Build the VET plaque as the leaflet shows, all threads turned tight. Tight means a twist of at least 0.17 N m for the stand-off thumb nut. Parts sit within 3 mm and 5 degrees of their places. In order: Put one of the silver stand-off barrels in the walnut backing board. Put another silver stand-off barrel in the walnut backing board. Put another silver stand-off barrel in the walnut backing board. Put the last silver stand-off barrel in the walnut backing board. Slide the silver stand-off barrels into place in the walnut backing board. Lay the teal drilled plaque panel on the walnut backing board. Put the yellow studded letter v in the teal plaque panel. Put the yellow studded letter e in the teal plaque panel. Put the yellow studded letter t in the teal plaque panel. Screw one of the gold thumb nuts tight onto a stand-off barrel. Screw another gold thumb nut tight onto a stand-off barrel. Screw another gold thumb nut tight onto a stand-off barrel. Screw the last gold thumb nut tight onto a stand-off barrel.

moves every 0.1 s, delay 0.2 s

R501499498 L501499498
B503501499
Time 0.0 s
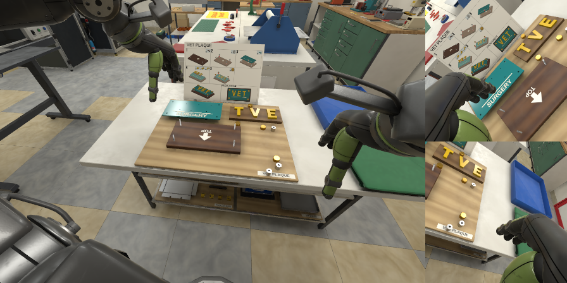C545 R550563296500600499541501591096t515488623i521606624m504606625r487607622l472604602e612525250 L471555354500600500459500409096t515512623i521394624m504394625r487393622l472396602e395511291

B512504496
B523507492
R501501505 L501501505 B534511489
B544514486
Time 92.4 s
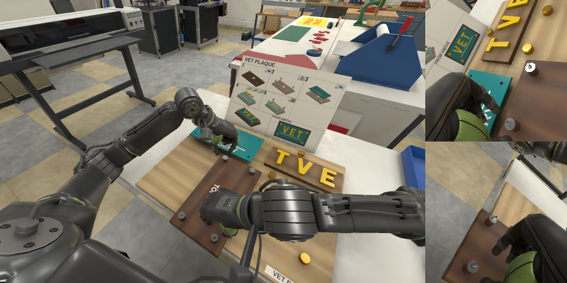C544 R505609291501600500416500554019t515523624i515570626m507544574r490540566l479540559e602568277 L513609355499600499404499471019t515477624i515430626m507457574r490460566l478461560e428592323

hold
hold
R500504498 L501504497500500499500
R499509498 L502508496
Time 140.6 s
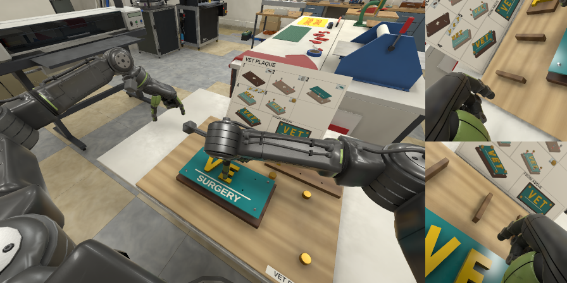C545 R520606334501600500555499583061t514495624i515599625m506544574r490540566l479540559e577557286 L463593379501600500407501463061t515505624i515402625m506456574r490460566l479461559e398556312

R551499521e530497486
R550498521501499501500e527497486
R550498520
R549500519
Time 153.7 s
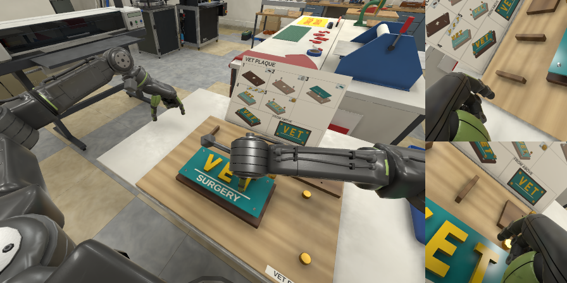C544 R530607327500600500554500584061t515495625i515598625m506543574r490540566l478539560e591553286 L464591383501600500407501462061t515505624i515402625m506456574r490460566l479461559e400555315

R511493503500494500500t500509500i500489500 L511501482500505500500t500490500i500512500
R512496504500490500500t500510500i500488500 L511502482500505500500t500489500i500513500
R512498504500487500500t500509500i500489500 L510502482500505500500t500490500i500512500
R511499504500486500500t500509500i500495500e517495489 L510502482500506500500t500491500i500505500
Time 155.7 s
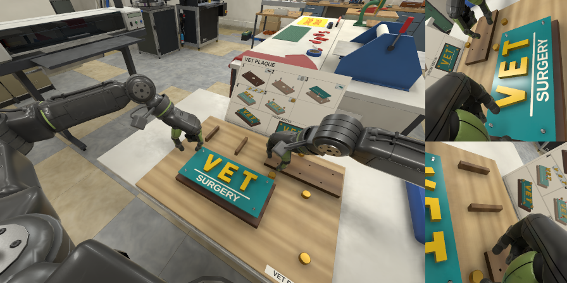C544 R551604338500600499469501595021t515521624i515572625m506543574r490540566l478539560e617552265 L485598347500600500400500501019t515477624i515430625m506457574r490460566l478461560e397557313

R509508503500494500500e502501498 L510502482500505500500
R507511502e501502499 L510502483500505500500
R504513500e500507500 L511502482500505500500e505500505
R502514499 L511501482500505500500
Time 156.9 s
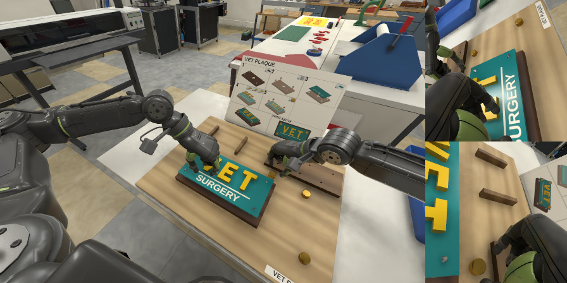C544 R556617340500600500455500589022t515521624i515572625m506543574r490540566l478539560e618558263 L497602328500600500403500522019t515477624i515430625m506457574r490460566l478461560e402559318

hold
R500500499
R499502500
R498504500
R498504500
R498504499
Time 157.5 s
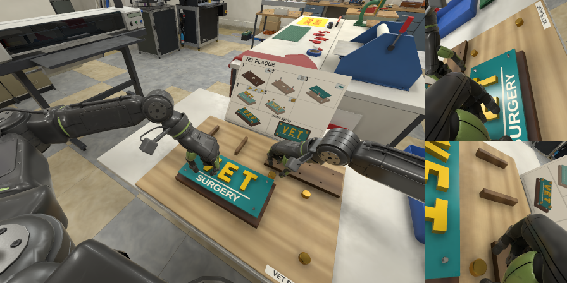C544 R556617341500600500455500589022t515521624i515572625m506543574r490540566l478539560e618558263 L497602328500600500403500522019t515477624i515430625m506457574r490460566l478461560e402559318

R499504499
R500504499
R500504499
R500505499
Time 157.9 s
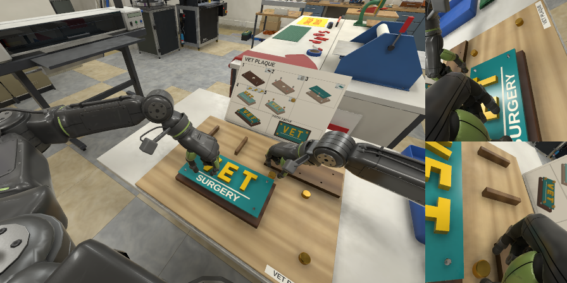C544 R555619341500600500455500589022t515521624i515572625m506543574r490540566l478539560e618560264 L497602328500600500403500522019t515477624i515430625m506457574r490460566l478461560e402559318

R500505499
R500504499
R501504498
R501505498
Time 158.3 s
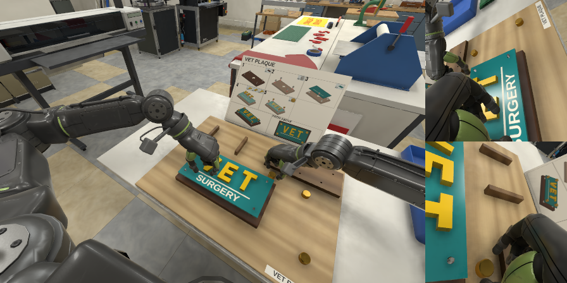C544 R555622341500600500455500589022t515521624i515572625m506543574r490540566l478539560e617561264 L497602328500600500403500522019t515477624i515430625m506457574r490460566l478461560e402559318

R501505499
R500504499
R500504499
hold
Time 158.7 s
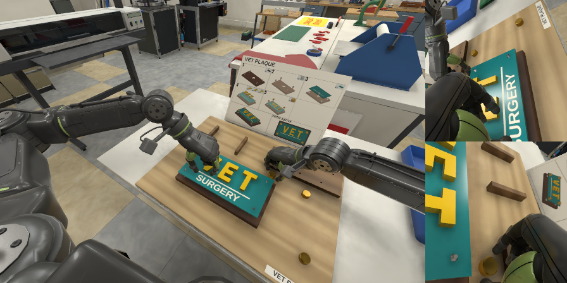C544 R555624341500600500455500589022t515521624i515572625m506543574r490540566l478539560e617562264 L497602328500600500403500522019t515477624i515430625m506457574r490460566l478461560e402559318

hold
hold
R501499499
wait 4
Rt500505500i500496500
R500499498
Ri500496500
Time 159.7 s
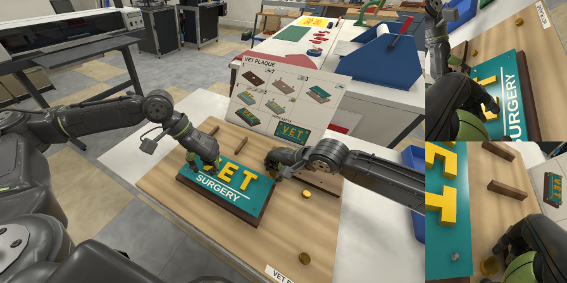C544 R555625341500600500455500589022t515521624i515572625m506543574r490540566l478539560e617563264 L497602328500600500403500522019t515477624i515430625m506457574r490460566l478461560e402559318

Rt500504500i500496500
Rt500504500i500496500
Rt500504500i500495500
R501499499t500505500i500495500
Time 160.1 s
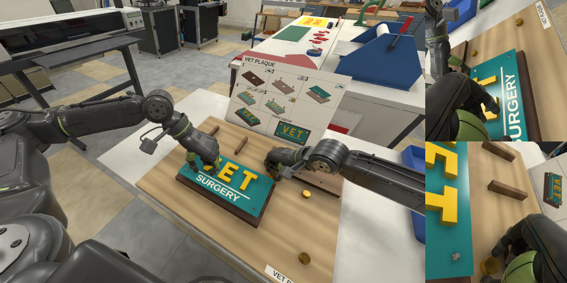C544 R555625341500600500455500589015t515525624i515568625m506543574r490540566l478539560e617563264 L497602328500600500403500522019t515477624i515430625m506457574r490460566l478461560e402559318

Rt500505500i500498500
Rt500504499i500496499m500500499r500500499l501500499
Rt501508498i501492498m500500497r500500497l501500497
Rt501510497i502490497
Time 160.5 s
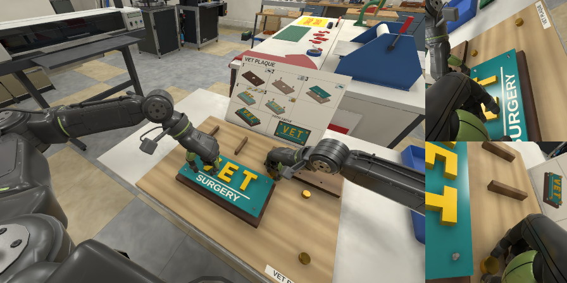C544 R555625341500600500455500589011t515528625i515565626m506543574r490540566l478539560e617563264 L497602328500600500403500522019t515477624i515430625m506457574r490460566l478461560e402559318

Ri501491497m500500497r500500497l501500497
Rt500508498i501492498m500500497r500500497l501500497
Rt500505499i500496499m500500497r500500497
Rm500500497l500500498
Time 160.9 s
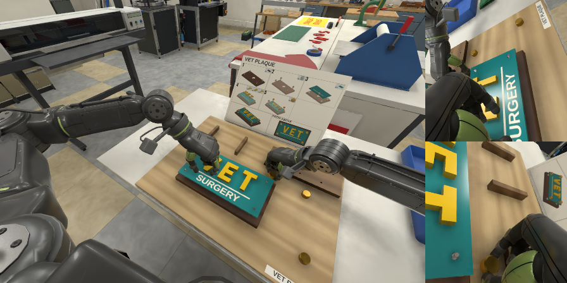C544 R555625341500600500455500589009t515529624i516563625m506543571r490540563l479539557e617563264 L497602328500600500403500522019t515477624i515430625m506457574r490460566l478461560e402559318

Ri500495499r500501499l500501499
hold
hold
hold
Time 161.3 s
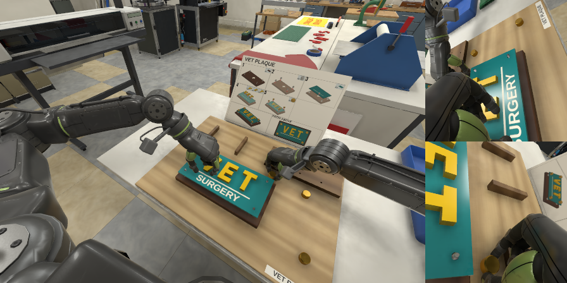C544 R555625341500600500455500589010t515529624i515564625m506543568r490540560l479540554e617563264 L497602328500600500403500522019t515477624i515430625m506457574r490460566l478461560e402559318

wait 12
R500486498 L500505499
R500472498 L500511499
R499458498t500505499i501494499 L501516499
R496452493 L501519499
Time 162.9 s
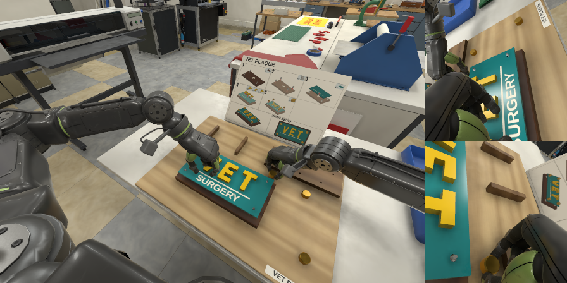C544 R555621341500600500455500589010t515529624i515564626m506543568r490541560l479540554e617562264 L497604328500600500403500522019t515477624i515430625m506457574r490460566l478461560e402559318

R489462480t499506498i501493498e505479495 L500516499
R482478469t500507498m500501499r499501499l500500499e505486494 L500511499
R484495472t500508498i501492498m500501498r499501498e504496496 L500505499
R489505481t501510498i501491498m500501498l500501498
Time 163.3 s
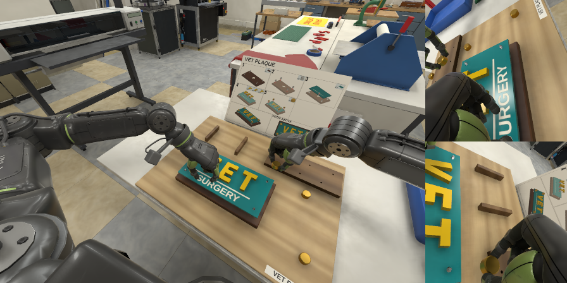C544 R552605335500600500455500589010t514529624i515563625m506543567r490541560l479540554e619553262 L497611329500600500402500522019t515477624i515430625m506457574r490460566l478461560e402562318

R495506490t501509498i501492498m500501497r500501498 L501499499
Rt501505499i501495499m500500499
Rm500499501r500500501l500500501
Rm500499502
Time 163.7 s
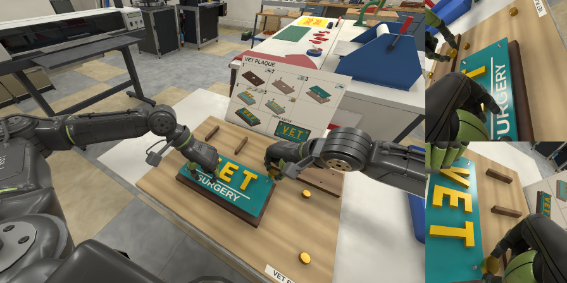C544 R548606329500600500455500589010t514529624i515563626m506545564r490542558l479541552e620553261 L497612329500600500402500522019t515477624i515430625m506457574r490460566l478461560e402562318

Rm500500502l500499502
L500499499
L500501499
L500503499
L500505499
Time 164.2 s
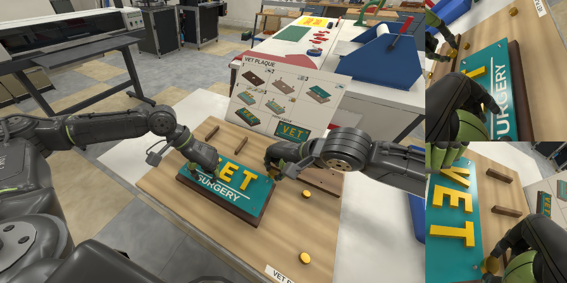C544 R548606329500600500455500589010t514529624i516564626m507544567r490541559l478540554e620553261 L497612329500600500402500522019t515477624i515430625m506457574r490460566l478461560e402562318

L500506499
L500508499
L500510499t500499500
L499511499t501493499i501504499m500500499r500500499l500500499
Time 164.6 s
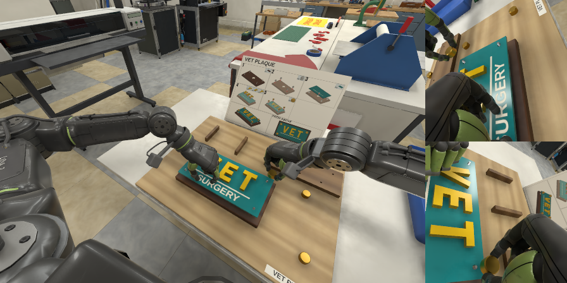C544 R548606329500600500455500589010t514529624i516564626m507544567r490542559l478540554e620553261 L497613329500600500402500522019t515478624i515430625m506457574r490460566l478461560e402563318

L499511499t501486498i501510498m500500497r500500497l501500497
Lt502483496i502513497
Lt501484497m500500497r500500497l501499497
Lt500502501i499490503m500500502r500500502l500500502
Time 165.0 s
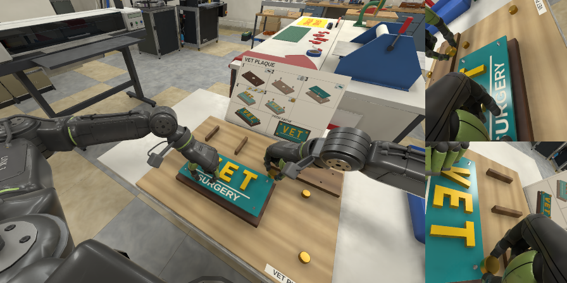C544 R548606329500600500455500589010t514529624i516564626m507544567r490542559l478540554e620553262 L497613330500600500402499522015t515477624i516436623m506457572r490460564l479461558e403563319

R501500500 L502511497t499506502r500500502l500500502
R500502499 L502512497t499507503i498488503
R498504499 Lt499506502i498487502m500500502r500500501l500500501
R497504500 Lt499506502i498487502r500500501
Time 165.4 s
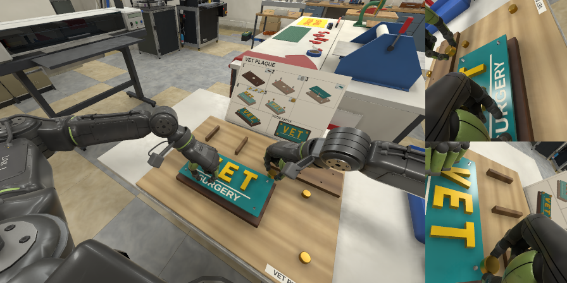C544 R548606329500600500455500589010t514529624i516564626m507544567r490541559l478540554e620553262 L498613330499600501402499522012t516475623i517439623m506457573r490460565l479461559e403563319

R497504500 Lt499505501i498487502
R498504500 Lt499505501i498488502
R499504500 Li498488502
R500504501 Lt499506501i498487502
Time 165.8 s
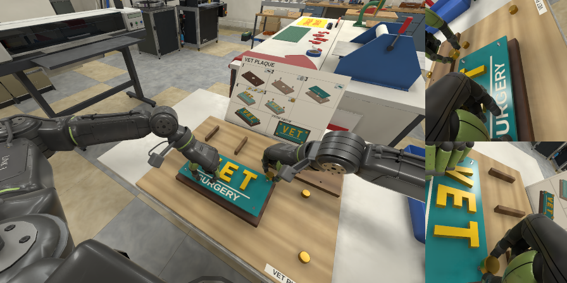C544 R546608329500600500455500589010t514529624i516564626m507544567r490541559l478540554e620554263 L498613330500600501402499522016t515476624i516433624m506457574r490460566l479461559e403563319

R501504501 Li498486502
R501504500
R501505500 Li499485502
R500505501 Lt499507502
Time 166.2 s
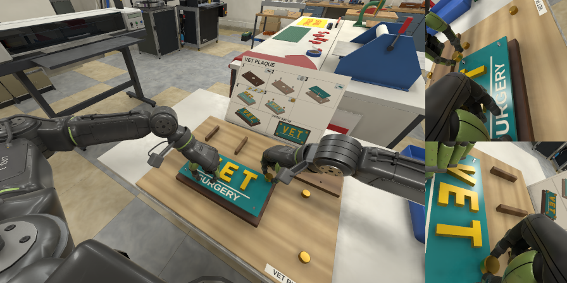C544 R546610329500600500455500589010t514529624i516564626m507544567r490542559l478540554e619555263 L498613330500600500402500522017t515476624i515432625m506457574r490460566l479461559e403563319

R500505501 Li498484501
R500505500
R501504500t502505499m500500501r500500501 Lt498508501
R501503501 L498514499i499490501
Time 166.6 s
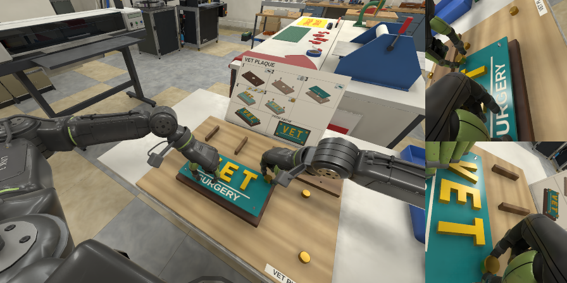C544 R546612329500600500455500589010t514529624i516564626m507544567r490542559l478540554e619557263 L498613330501600500402500522020t515476625i515426626m506457574r490460566l479461559e403563319

R501503501 Lt499508500i499491501
R500502500 Lt499509500
Li499492501
Rt500505499i500494498 L498513499
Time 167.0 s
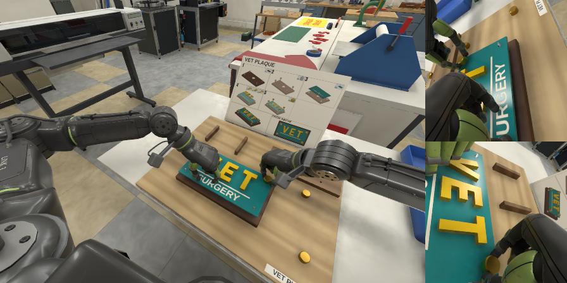C544 R546614329500600500455500589010t516529624i516564626m507544567r490541560l478540554e619558263 L498613330501600500402501522020t515476625i515427625m506457574r490460566l479461559e403563319

Rt500506499i500493498
Rt501504499i501496499m500500501r500500501l500500501 Li500493501
Rt500496500i500504500m500500502r500500502l500500502
Rt499495500i502505500m500500503r500500503l500500502
Rt493497500i506503500m500500503r500500503l500500502 Li500494501
Rt488502500i512498500m500500503l501500502
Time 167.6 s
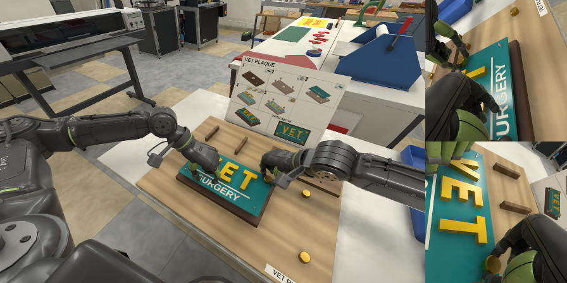C544 R546614329500600500455500589011t516529624i516565626m507544568r490541561l478540555e619558263 L498613330502600500402501522020t515477624i515427625m506457574r490460566l479461559e403563319

Rt486506500i514494500r500500502
Rt490508500i509493500m500500502 Li499495501
Rt498508500i502492500r500500502l500500501
Rt505510499i496490498
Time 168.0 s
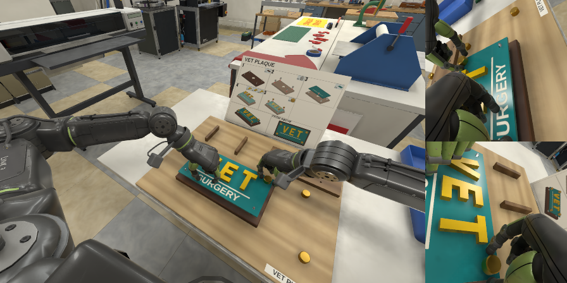C544 R546614329500600500455500589012t504528624i527565626m507544572r490541564l478540558e619558263 L498613330502600500402501522021t515478624i515428625m506457574r490460566l479461559e402563319

Rt508510499i494489498m500501501 Lt498507502
Rt508505500i495493498l500500501
Rt508504500 Li500496501
Rt509504499i495494497
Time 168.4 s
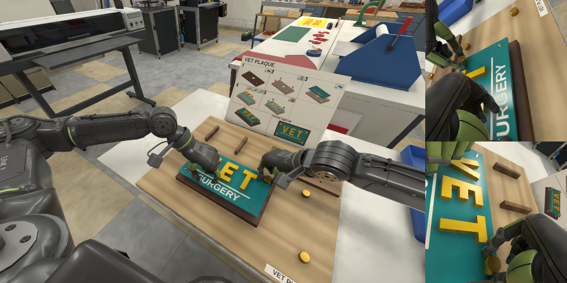C544 R546614329500600500455500589000t503536624i529558626m507544573r490541566l478540559e619558263 L498613330502600500402501522021t515478624i515428626m506457574r490460566l479461559e402563319

Rt510505498i494494497m500500501r500500501
Rt510505498i493494497 Li500497501
Rt510506498i493493497
Rt510507498i494492497 Lt498507500
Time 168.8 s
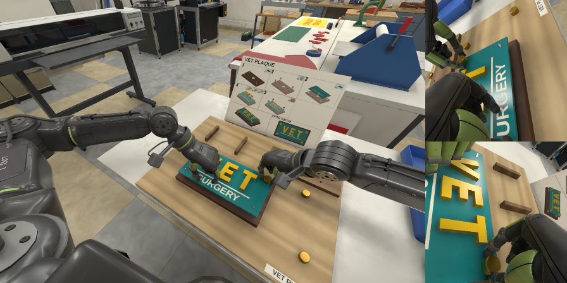C544 R546614329500600500454500589004t506533625i526560626m507545574r490541566l478540560e619558263 L498613330501600500402500522020t515477625i515428626m506457574r490460566l479461559e403563319

Rt509508497i495491497
Rt508509497
Rt504498500i498501500 Li500497500
Rt502496500i499504500
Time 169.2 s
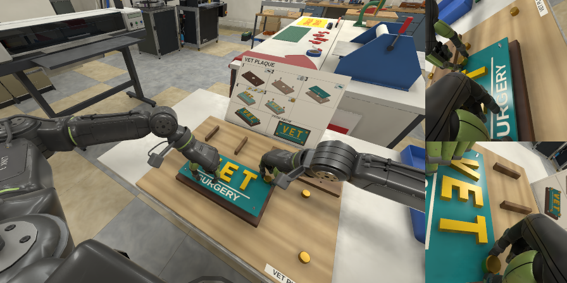C544 R546614329500600500454500589009t514530625i517564626m507545575r490541567l478540560e619558263 L498613330501600500402501522021t515478625i515429626m506457574r490460566l479461559e403563319

Rt500495500i499504500
Rt495496500i503503500
Rt489500500i510500500 Li500498501
Rt485505500i515495500
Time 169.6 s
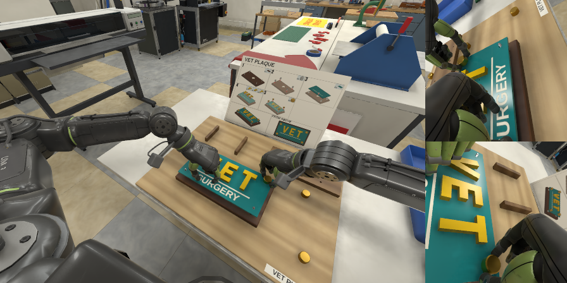C544 R546614329500600500455500589015t517526624i515567626m507545575r490541567l478540560e619558263 L498613330501600500402501522021t515478624i515428625m506457574r490460566l479461559e402563319

Rt486508500i513493500l500500501 Lt498505501
Rt494509499i506492499
Rt502510499i498491498 Lt498505500i500498500
Rt508510499i494489498 Lt498505500
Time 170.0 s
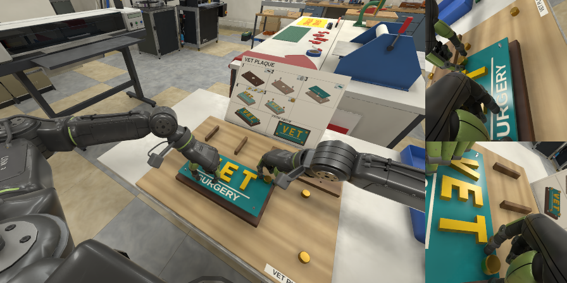C544 R546614329500600500455500589011t502529625i530564626m507545575r490541567l478540560e619558263 L498613330501600500402501522021t515478624i515429626m506457574r490460566l479461559e402563319

Rt509506500i494492498
Lt498504501
Rt508505499i495493497 Li501500501
Rt509505499i494493497 L497514499
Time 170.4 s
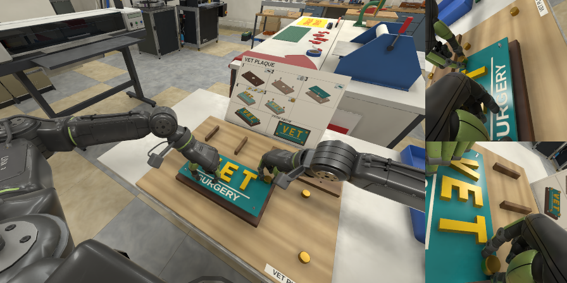C544 R546614329500600500455500589002t503535624i529559626m507545575r490541567l478540561e619558263 L498613330501600500402501522021t515478624i515428625m506457574r490460566l479461559e402563319

Rt510505498i493493497 L497514499
Rt511506498i493493497
Rt511507498i494492497 L496514499t498503501
Rt511508497i495491497
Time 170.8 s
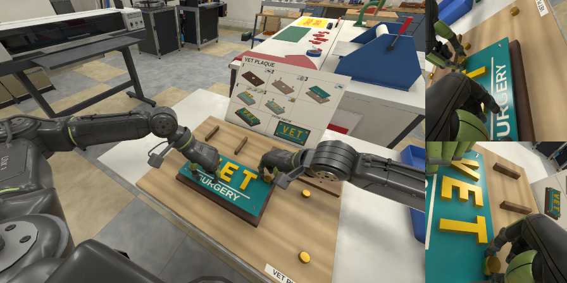C544 R546614329500600500454500589006t506533624i524561626m507545575r490541567l478540561e619558263 L498613330501600500402501522021t515478624i515428625m506457574r490460566l479461559e403563319

Li500501501
Rt505499500i497500500
Rt503497500i498502500
Rt502495500i499504500
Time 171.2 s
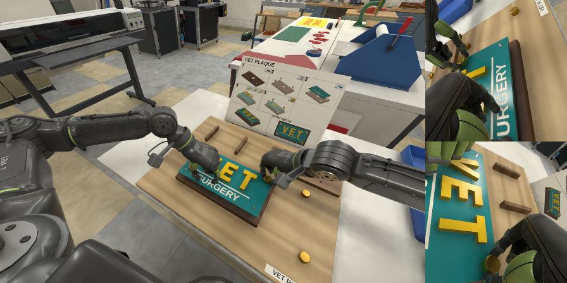C544 R546614329500600500455500589010t514530624i516564626m507545575r490541567l478540561e619558263 L498613330501600500402501522021t515478625i515428626m506457574r490460566l479461559e402563319

Rt499496500i502503500 Lt498502500i501500500
Rt492499500i508501500
Rt485503500i513497500
Rt484507500i514493500 Li501501499
